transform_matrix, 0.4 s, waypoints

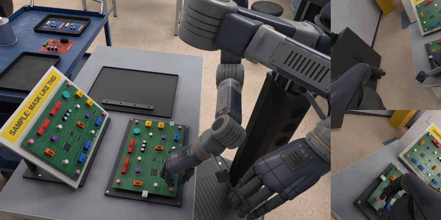R 410 193 67, 0 0 -100, 96 -27 0, 16, tips 15 31 125, 23 62 126, 7 62 125, -10 40 66, -22 39 60. L 328 383 308, 0 0 -100, -100 0 0, 96, tips 15 12 123, 21 -106 124, 4 -106 125, -13 -107 122, -28 -104 102. Base. Camera 596 540 751, -26 -66 -70, -94 33 4
right matrix: 0.269 0.963 0.003 0.410 0.963 -0.269 -0.004 0.193 -0.003 0.004 -1.000 0.067; gripper: 0.016; thumb: 0.015 0.031 0.125; index: 0.023 0.062 0.126; middle: 0.007 0.062 0.125; ring: -0.010 0.040 0.066; little: -0.022 0.039 0.060
left matrix: 0.000 -1.000 -0.002 0.328 -1.000 0.000 0.000 0.383 0.000 0.002 -1.000 0.308; gripper: 0.096; thumb: 0.015 0.012 0.123; index: 0.021 -0.106 0.124; middle: 0.004 -0.106 0.125; ring: -0.013 -0.107 0.122; little: -0.028 -0.104 0.102
base: 0.000 0.000 0.000

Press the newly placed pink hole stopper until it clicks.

right matrix: 0.199 0.980 0.003 0.385 0.980 -0.199 -0.003 0.166 -0.003 0.003 -1.000 0.127; gripper: 0.060; thumb: 0.015 0.009 0.125; index: 0.023 0.084 0.126; middle: 0.007 0.085 0.125
left matrix: 0.000 -1.000 -0.002 0.328 -1.000 0.000 0.002 0.383 -0.002 0.002 -1.000 0.307
